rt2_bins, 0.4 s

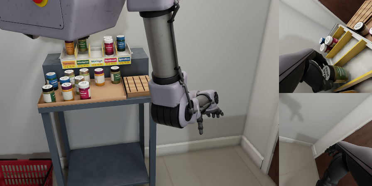R 513 -245 741, 18 -21 -96, 98 -6 20, 96, tips 15 -12 123, 26 105 124, 5 106 125, -16 106 122, -40 102 103. L 631 552 1008, 28 33 -90, -77 64 -1, 43, tips 15 -17 124, 23 -76 125, 5 -74 125, -12 -43 56, -28 -40 51. Base. Camera -425 -476 1365, 76 46 -45, 51 -86 -2

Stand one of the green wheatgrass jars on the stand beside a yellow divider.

0 128 128 128 128 128 128 0 128 128 128 128 128 128 128 128 128 128 128 128 128 128 128 130 130 124 125 131 127 182 127 128 128 128 128 128 128 128 128 128 128 128 128 128 128 128 128 128
